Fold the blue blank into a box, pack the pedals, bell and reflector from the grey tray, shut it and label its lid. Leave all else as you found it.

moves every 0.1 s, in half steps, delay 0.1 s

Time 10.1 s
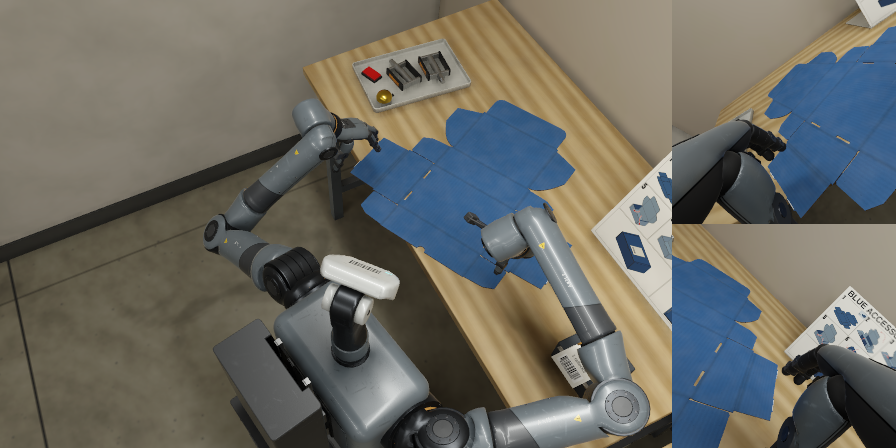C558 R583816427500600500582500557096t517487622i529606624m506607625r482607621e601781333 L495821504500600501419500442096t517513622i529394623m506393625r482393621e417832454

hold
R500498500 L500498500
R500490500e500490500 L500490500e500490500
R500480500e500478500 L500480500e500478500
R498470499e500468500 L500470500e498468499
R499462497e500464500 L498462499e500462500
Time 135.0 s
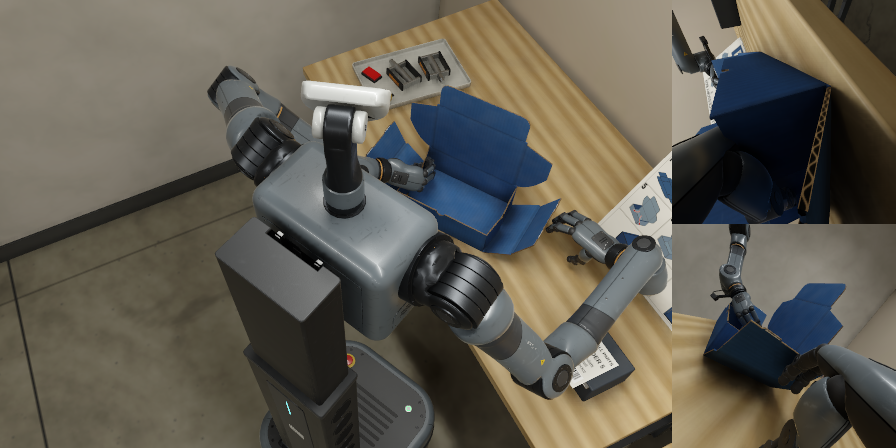C558 R615839449470584544454446571069t517504624i527589625m506590625r484590621e578797357 L537844510550543575418495558000t515464623i524449625m506451625r487452621e429764505

R468484530530492521500
R463484530529490522500
R452490531524486520500
R440494531518482517500
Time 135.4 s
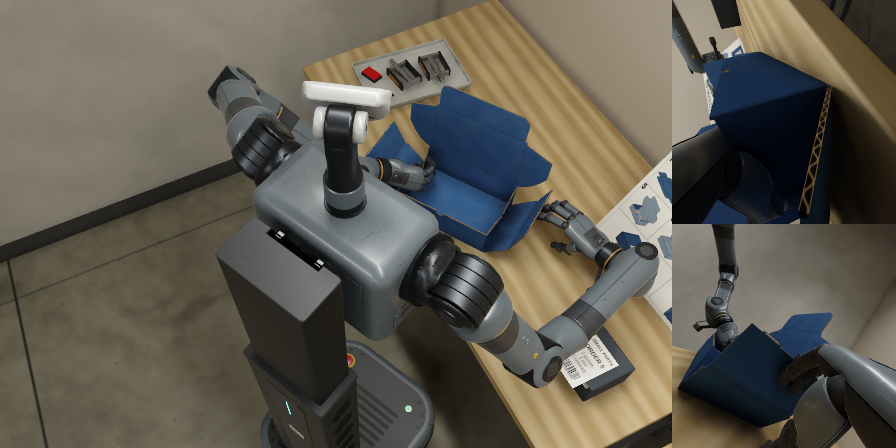C558 R607835455454567558459426553069t517504624i527589625m506590625r484590621e576800363 L537844510550543575418495558000t515464623i524449625m506451625r487452621e429764505

R431498531512478511500
R427502533508476507500
R430498537504476502500i500501499
R438496539497476496500
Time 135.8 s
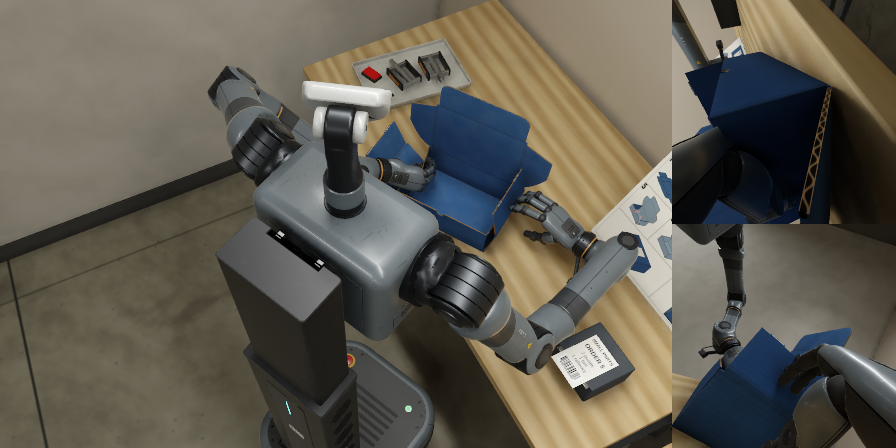C558 R592834462441558556457419540069t517504624i527589625m506590625r484590621e573802370 L537844510550543575418495558000t515464623i524449625m506451625r487452621e429764505

R444492536489480487500
R452490533483484477500i500502500
R466490525479490471500i500501500
R481490519479496471500
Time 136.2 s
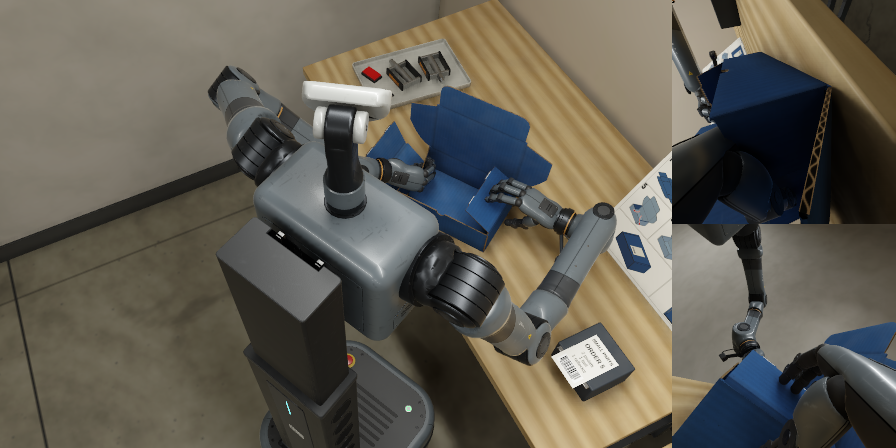C558 R581833469441570541443428540070t517504624i528590624m506590624r484590621e573802375 L537844510550543575418495558000t515464623i524449625m506451625r487452621e429764505

R492496511487500482500i500499500 Li499515494m500509495r500503499
hold
hold
hold
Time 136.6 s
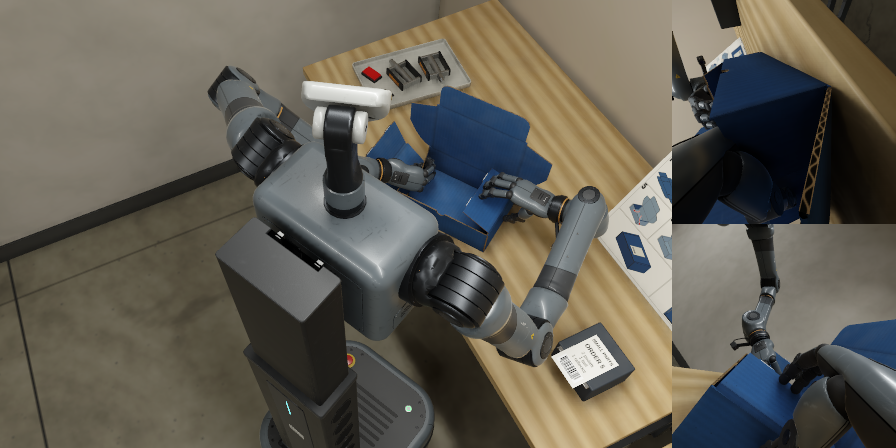C558 R579832471449579535435438545070t517504624i528590624m506590625r484590621e574801373 L537844510550543575418495558000t515464623i524449625m506451625r487452621e429764505

R498506504491500486500t500503499i499494500m500495500r500496500
R497508505485500474500
R496510507481500467500t500504500i499494500r500496500
R497512505482500465500t499506500i499494500m500495500r500496500
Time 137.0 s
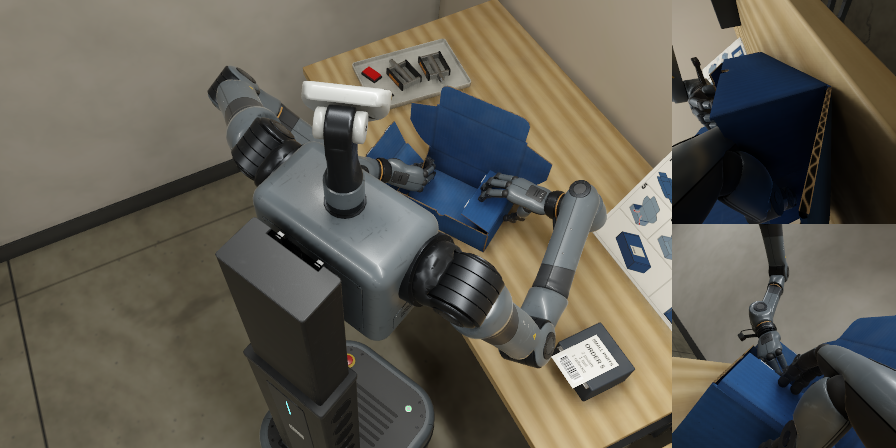C558 R579833471459586529428450548064t517507623i527585624m506589625r484587621e574801373 L537844510550543575418495558000t515464623i524449625m506451625r487452621e429764505

R497518505482500465500m500495500r500495500
R498524504481502467500t500505500i499494500m500495500r500495500
R500526504481502467500t500504500m500495500r500495500
R500526504484502466500t500504500i500500501m500495500r500495500
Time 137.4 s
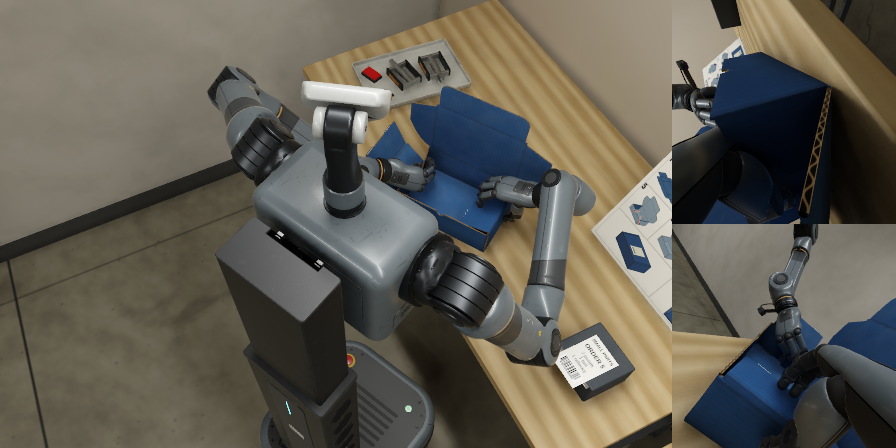C558 R579837471482597516420476554053t517512623i527581624m506583625r484581621e577799372 L537844510550543575418495558000t515464623i524449625m506451625r487452621e429764505

R500524504489502467500t500504500i500501500m500495500r500495500
R502522501494502469500t500504500m500495500r500495500
R504518500502502479500t500504500m500501500r500494500
R506516497508502486500t500504500r500494500
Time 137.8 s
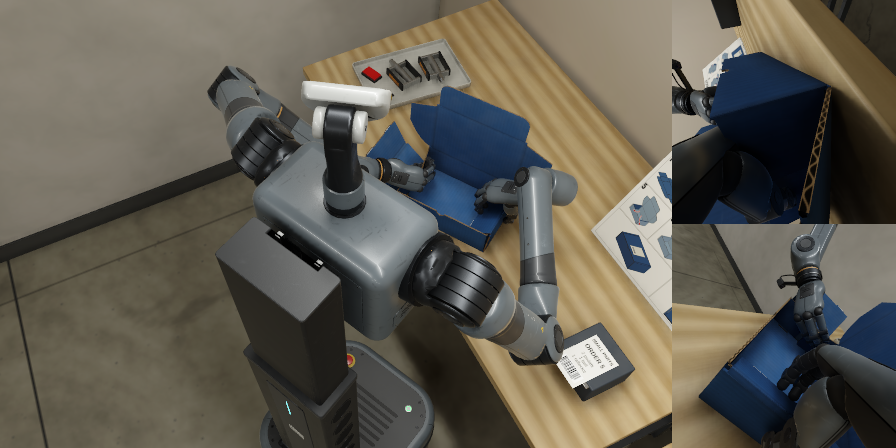C558 R580842471505599509417499556047t517517623i527581625m506578625r485576621e578799371 L537844510550543575418495558000t515464623i524449625m506451625r487452621e429764505

R506514497511500492500t500504500r501494500
R506514497511500492500r500499500
R506514497511500492500t500503500
R506512497511500492500t500503500r500500499
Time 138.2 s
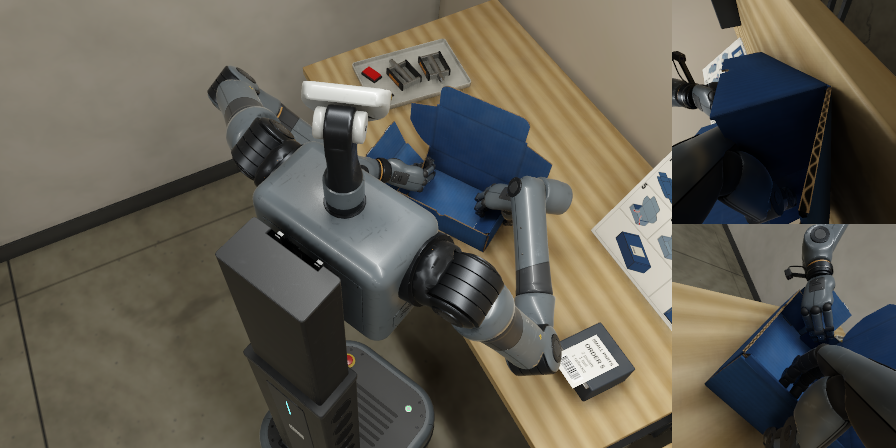C558 R581844470512598517417500557044t517521623i527581624m506581625r485573622e576800367 L537844510550543575418495558000t515464623i524449625m506451625r487452621e429764505

R508512498511500492500t500503500
R509510496511500492500t500503500
R506506497t500503500
R506504497t500503500r500499500
